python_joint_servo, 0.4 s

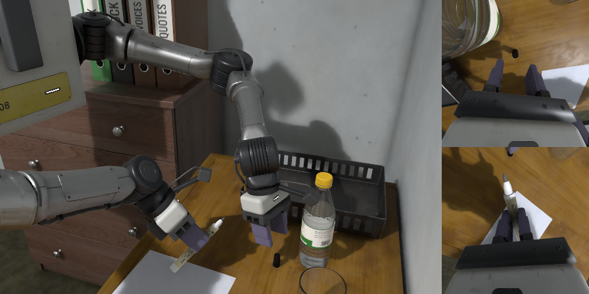R joints 84 19 -112 106 -144 56 -129, 522 24 95, 54 31 -78, 76 -57 30, 14. L joints 77 28 -95 80 -110 68 -132, 628 140 79, 24 -3 -97, -16 -99 0, 42. Torso joints 286. Base. Camera 887 -439 602, -49 74 -46, 84 55 -1
right.servo_j([1.464, 0.336, -1.951, 1.850, -2.512, 0.971, -2.244])
right.gripper.move(0.014)
left.servo_j([1.342, 0.489, -1.654, 1.402, -1.928, 1.186, -2.309])
left.gripper.move(0.042)
torso.move(0.286)
base.move(0.000, 0.000, 0.000)

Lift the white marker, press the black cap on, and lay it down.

right.servo_j([1.464, 0.336, -1.951, 1.851, -2.511, 0.972, -2.243])
right.gripper.move(0.000)
left.servo_j([1.305, 0.465, -1.660, 1.339, -1.943, 1.138, -2.332])
left.gripper.move(0.029)
